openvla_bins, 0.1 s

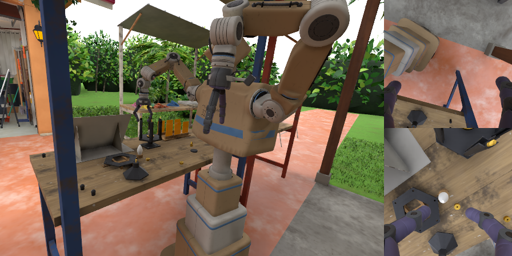R -324 -54 1211, -9 96 25, 98 4 19, 47, tips 0 -32 146, 0 32 146. L 66 -13 513, -9 97 24, -40 18 -90, 126, tips 0 75 146, 0 -74 147. Base. Camera 515, 9 -97 -24

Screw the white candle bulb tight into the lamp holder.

127 142 123 131 97 120 97 128 128 128 128 128 128 128 128 128 128 128 128 255 128 128 128 128 128 128 128 128 128
